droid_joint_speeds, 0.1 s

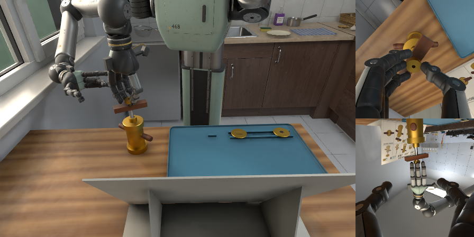R joints 78 85 -118 108 23 49 -20, 480 -253 170, 34 94 0, -94 34 0, 80, tips 0 -50 145, 23 102 129, 0 48 147, -23 102 129. L joints 129 -6 -128 83 -50 44 69, 541 -57 198, -1 -2 -100, 38 92 -2, 23, tips 0 19 144, 23 -14 145, 0 -22 147, -23 -13 145. Torso joints 740. Base. Camera 1038 292 505, -78 -31 -55, -35 94 -3

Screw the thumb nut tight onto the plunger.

[-0.01, -0.02, -0.01, -0.01, 0.02, 0.00, -0.01, 0.37, 0.000, 0.000, 0.000, 0.000, 0.000, 0.000, 0.000, 0.000, 0.000, 0.000, 0.000, 0.000, 0.03, 0.00, -0.05, 0.04, 0.08, -0.01, -1.99, 0.94, 0.000, -0.022, -0.007, 0.000, 0.000, 0.000, 0.000, 0.000, 0.000, 0.000, 0.000, 0.000, 0.008, 0.000, 0.000, 0.00]
